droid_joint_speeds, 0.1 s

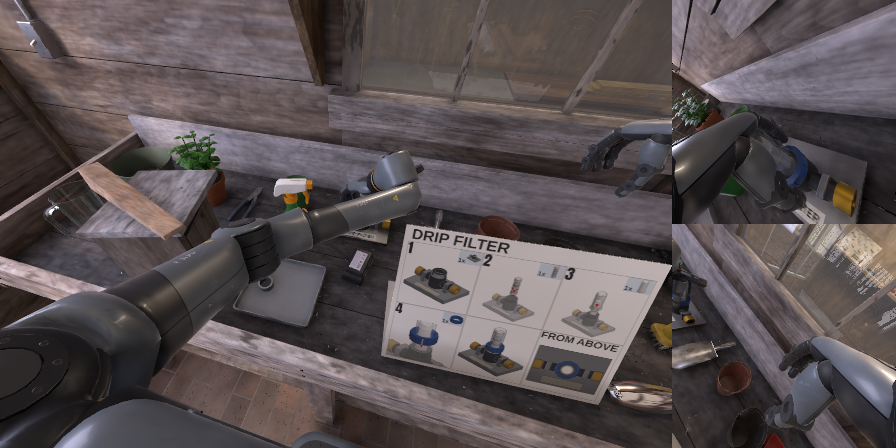R joints 53 77 -35 95 85 -68 7, 654 -349 324, 1 0 -100, 93 37 1, 55, tips 17 11 124, 27 83 125, 6 83 125, -16 83 121. L joints 58 16 -56 60 21 -94 104, 700 102 87, 1 -2 -100, -56 -83 1, 72, tips 17 -2 124, 28 -91 125, 6 -91 125, -17 -91 121. Torso joints 735. Base. Head 16 47. Camera 127 22 630, 66 19 -73, 28 -96 0

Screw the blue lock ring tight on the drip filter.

[0.01, 0.00, -0.01, 0.02, -0.02, -0.01, 0.03, 0.42, 0.000, 0.000, 0.000, 0.000, 0.000, 0.000, 0.000, 0.000, 0.000, 0.000, 0.000, 0.000, 0.32, -0.33, -0.01, -0.74, 0.31, -0.13, 0.43, 0.24, 0.000, 0.000, 0.000, 0.000, 0.000, 0.000, 0.000, 0.000, 0.000, 0.000, 0.000, 0.000, -0.001, 0.001, 0.000, -0.01, 0.00, 0.00]
